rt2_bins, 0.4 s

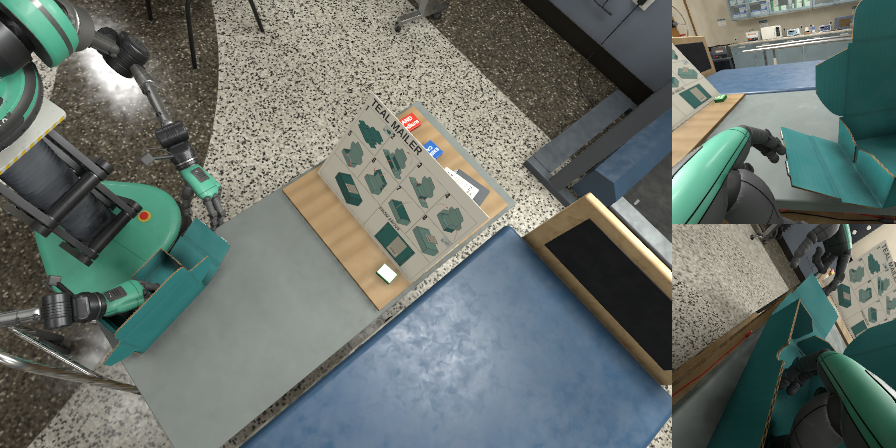R 501 -127 19, 30 -2 -95, 20 98 4, 50, tips 15 13 125, 23 78 125, 6 79 125, -10 40 66, -21 39 60. L 483 125 65, 22 -52 -83, -97 -6 -22, 77, tips 14 -2 124, 22 -95 125, 7 -92 125, -10 -41 66, -22 -39 59. Base. Camera 910 -120 1141, -11 37 -92, 84 53 12

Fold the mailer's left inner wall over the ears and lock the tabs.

0 128 128 128 128 128 128 162 129 129 127 129 129 128 128 128 128 128 128 128 128 128 128 121 86 134 138 95 152 56 128 128 128 128 128 128 128 128 128 128 128 128 128 128 128 128 128 128
